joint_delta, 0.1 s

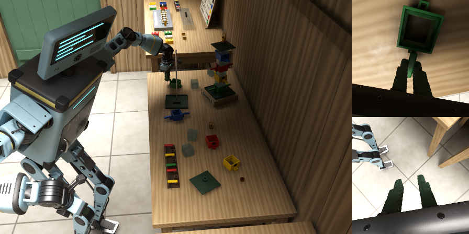R joints 76 98 -55 121 -64 71 -63, 351 -393 975, 5 44 -90, 99 -14 -1, 27. L joints 61 94 -80 55 -58 58 -52, 226 801 805, 1 -1 -100, -7 -100 1, 11. Torso joints 429. Base. Camera 928 -984 1968, -27 74 -61, 94 33 -1

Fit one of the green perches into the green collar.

L495492495494506491497489
